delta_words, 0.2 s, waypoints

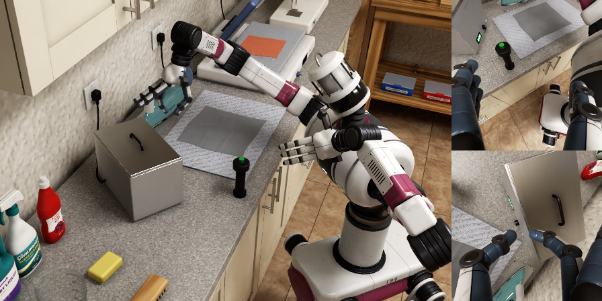R -146 952 1482, -22 94 -27, -91 -30 -30, 17, tips 0 -23 144, 23 102 130, 0 11 144, -23 102 130. L 255 974 1328, -48 62 62, 83 9 55, 126, tips 0 76 145, 23 -74 147, 0 -74 147, -23 -74 147. Camera 1236, 2 60 80, 100 -3 0

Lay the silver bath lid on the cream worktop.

R left 50 down 3 near 19 tipaway 3 ccw 8 tipleft 1 open 1t500499501i500500500m500508503r500500500 L right 0 tipaway 0
